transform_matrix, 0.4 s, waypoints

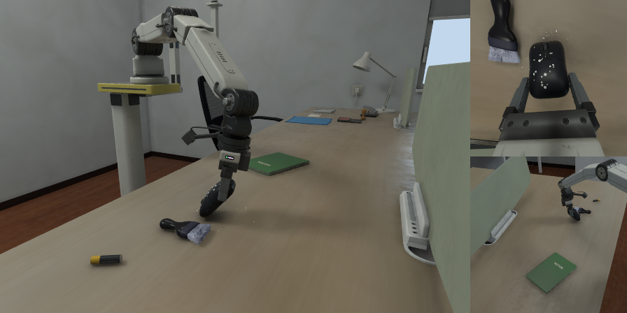R 595 -338 819, -16 -6 -99, -36 93 0, 63. Camera 885 -887 1071, -42 86 -28, 90 44 1
matrix: -0.921 -0.356 -0.160 0.595 -0.350 0.935 -0.061 -0.338 0.171 0.000 -0.985 0.819; gripper: 0.063

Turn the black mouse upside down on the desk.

matrix: -0.915 -0.356 -0.190 0.586 -0.348 0.935 -0.076 -0.342 0.205 -0.003 -0.979 0.840; gripper: 0.062
